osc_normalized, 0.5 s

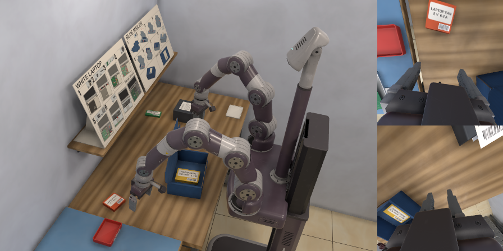R 392 -319 936, 2 -1 -100, -36 -93 0, 35. L 489 236 891, 14 -5 -99, -26 -96 1, 94. Base. Camera 30 1230 2174, 20 -75 -62, -96 -29 4

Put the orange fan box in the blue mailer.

[0.000, 0.000, 0.000, 0.000, 0.000, 0.000, 0.25, 0.572, -0.028, -0.150, -0.055, -0.183, -0.043, -1.00, 0.000, 0.000, 0.000]
